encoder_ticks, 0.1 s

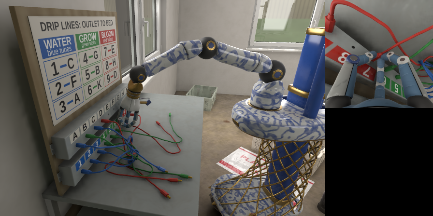R joints 9 65 24 51 -35 54 -66, 752 -21 69, 27 -11 -96, 15 99 -7, 7, tips 0 -14 147, 8 9 145, -3 8 143. Torso joints 514. Base. Camera 738 857 529, -16 -90 -40, -98 18 0
2155,2792,2321,2631,1652,2659,1302,7,0,-14,147,8,9,145,-3,8,143,514,0,0,2048

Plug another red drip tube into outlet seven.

2147,2760,2289,2703,1619,2569,1356,13,0,9,132,-15,-9,126,14,-8,127,514,0,0,2048
